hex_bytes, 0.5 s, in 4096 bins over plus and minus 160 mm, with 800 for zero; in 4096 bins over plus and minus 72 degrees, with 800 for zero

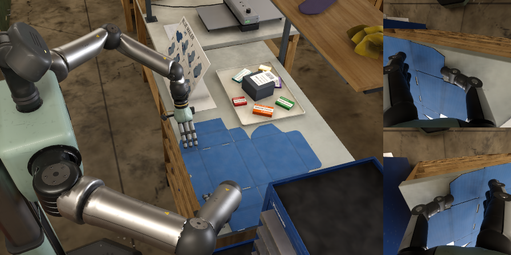R 83 1220 732, -9 94 32, -26 -34 91, 63, tips 0 4 135, 23 84 142, 0 84 142, -23 84 142. L -35 1219 1132, 10 94 -33, -27 34 90, 63, tips 0 -4 136, 23 -84 142, 0 -84 142, -23 -84 142. Base. Camera 1225, 0 72 70, 100 1 0

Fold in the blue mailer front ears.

7FB7FE7B07E68037FBA2B8007F58138008008008008008008008008007F58027AD816807803A248007C87FA800800800800800800800800800800800800
